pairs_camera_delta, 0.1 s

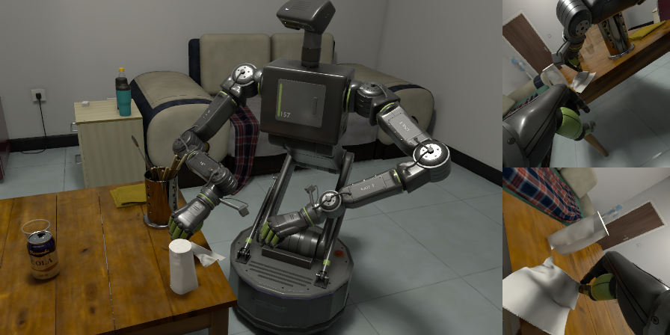R -204 220 1177, -49 82 30, -39 10 -91, 0, tips 13 38 126, 17 50 125, 7 45 63, -10 43 56, -22 41 51. L 49 225 1252, -42 79 44, 88 24 40, 9, tips 15 -30 124, 16 -64 126, 6 -44 74, -10 -40 66, -21 -39 59. Camera 1323, 5 -90 -43

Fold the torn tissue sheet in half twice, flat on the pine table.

R: position x=+0 y=+0 z=+0 thumb thumb_x=+2 thumb_y=+15 thumb_z=-5 index index_x=+2 index_y=-11 index_z=-4 middle middle_x=+0 middle_y=+0 middle_z=+1 ring ring_x=+0 ring_y=+0 ring_z=+0 little little_x=+0 little_y=+0 little_z=+0 | L: position x=+8 y=+3 z=+12 rotation rx=-5.3 ry=+4.6 rz=-1.4 grip=-1 thumb thumb_x=+0 thumb_y=+0 thumb_z=-1 index index_x=+0 index_y=+0 index_z=+0 middle middle_x=+0 middle_y=+0 middle_z=+0 ring ring_x=+0 ring_y=+0 ring_z=+0 little little_x=+0 little_y=+0 little_z=+0
